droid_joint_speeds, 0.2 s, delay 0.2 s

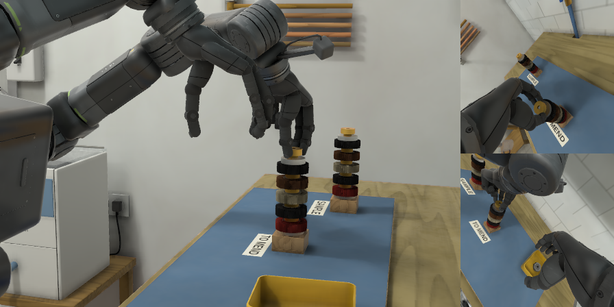R joints 135 35 -89 89 98 -80 35, 539 -103 1119, 0 0 -100, 92 40 0, 67, tips 15 5 124, 21 87 125, 4 88 125, -12 88 122, -27 90 109. L joints 136 5 -115 59 97 -110 114, 596 118 1058, 0 0 -100, -28 -96 0, 23, tips 16 -27 124, 24 -65 126, 6 -65 125, -10 -40 66, -21 -39 59. Torso joints 173. Camera 766 -897 1233, -26 95 -18, 96 27 1

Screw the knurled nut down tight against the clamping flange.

[-0.01, 0.01, 0.00, 0.00, 0.00, 0.01, -0.01, 0.30, 0.000, 0.000, 0.000, 0.000, 0.000, 0.000, 0.000, 0.000, 0.000, 0.000, 0.000, 0.000, 0.000, 0.000, 0.000, 0.04, 0.77, 0.25, 0.90, -0.30, 1.11, -1.58, 0.94, 0.000, 0.000, 0.000, 0.000, 0.011, -0.003, 0.000, 0.008, -0.003, 0.000, 0.000, -0.014, 0.003, -0.003, -0.006, 0.003]
